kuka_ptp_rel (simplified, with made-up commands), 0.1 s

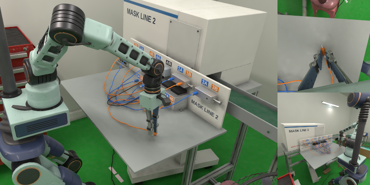R joints -92 -47 -115 114 -59 54 77, 385 -299 48, 4 -8 -100, -94 -35 -1, 12. Torso joints 295. Base. Camera -151 -991 696, 48 73 -48, 85 -53 5

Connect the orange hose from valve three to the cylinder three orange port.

PTP_REL {A1 -1.59, A2 -1.76, A3 -0.28, A4 -5.01, A5 0.52, A6 2.40, A7 -3.17}
GRIP(0.0)
